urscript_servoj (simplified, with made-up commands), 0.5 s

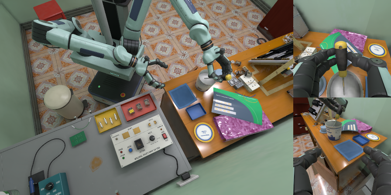R joints -36 60 48 104 42 -14 8, 208 507 119, -13 90 -41, 99 14 0, 115, tips 0 -69 177, 15 68 178, -15 68 178. L joints 25 -27 -48 119 -18 7 74, 140 820 184, 39 74 -55, 88 -47 0, 25, tips 0 23 175, 15 -25 177, -15 -24 177. Torso joints 270. Camera 707 594 896, -39 -15 -91, -36 93 0
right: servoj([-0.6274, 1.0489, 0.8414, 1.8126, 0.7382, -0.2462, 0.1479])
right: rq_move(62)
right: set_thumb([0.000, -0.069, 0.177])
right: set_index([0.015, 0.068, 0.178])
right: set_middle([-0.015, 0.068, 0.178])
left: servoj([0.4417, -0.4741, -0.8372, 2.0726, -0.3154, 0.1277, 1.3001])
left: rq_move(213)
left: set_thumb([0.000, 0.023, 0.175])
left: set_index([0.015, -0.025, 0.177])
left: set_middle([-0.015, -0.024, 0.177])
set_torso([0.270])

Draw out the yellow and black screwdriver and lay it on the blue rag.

right: rq_move(61)
right: set_index([0.015, 0.069, 0.178])
right: set_middle([-0.015, 0.069, 0.178])
left: servoj([0.6405, -0.4089, -0.5407, 1.8399, -0.4205, 0.5224, 1.3821])
left: rq_move(238)
left: set_thumb([0.000, -0.008, 0.160])
left: set_index([0.015, 0.004, 0.166])
left: set_middle([-0.015, 0.004, 0.166])
